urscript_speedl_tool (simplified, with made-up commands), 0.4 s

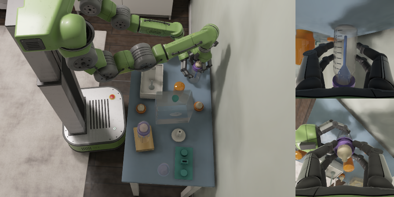R 279 1252 769, 0 100 -1, 61 -1 -79, 35, tips 21 -24 145, 18 27 147, -18 23 145, -18 -27 146. L 279 1345 773, 44 43 -79, 88 0 48, 52, tips 18 35 146, 18 -33 146, -18 -33 146, -18 34 146. Base. Camera 1407, 1 91 42, 100 -1 0

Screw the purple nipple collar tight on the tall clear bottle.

right: speedl(in_tool([0.000, -0.001, 0.002, -0.01, -0.01, 1.86]), a=5)
right: rq_move(215)
right: set_thumb([0.000, 0.000, 0.000])
right: set_index([0.000, -0.003, -0.001])
right: set_middle([0.000, -0.002, -0.001])
right: set_ring([0.000, 0.004, -0.003])
left: speedl(in_tool([0.002, -0.001, 0.000, 0.00, 0.00, 0.00]), a=5)
left: rq_move(182)
left: set_thumb([0.000, -0.012, -0.006])
left: set_index([0.000, 0.016, -0.009])
left: set_middle([0.000, 0.015, -0.006])
left: set_ring([0.000, -0.015, -0.007])
set_base([0.000, 0.000, 0.000])
